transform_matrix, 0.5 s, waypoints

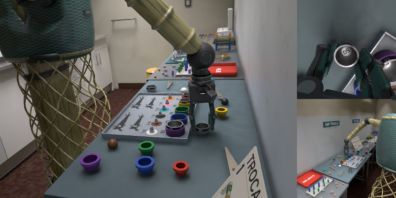R 811 -367 42, 0 0 -100, -97 -26 0, 47. Base. Camera 919 -1125 431, -34 87 -35, 94 33 -9
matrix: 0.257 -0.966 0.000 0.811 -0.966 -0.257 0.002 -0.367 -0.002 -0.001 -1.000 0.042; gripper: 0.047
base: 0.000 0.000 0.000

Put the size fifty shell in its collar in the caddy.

matrix: 0.257 -0.966 0.001 0.789 -0.966 -0.257 0.002 -0.337 -0.002 -0.001 -1.000 0.092; gripper: 0.037
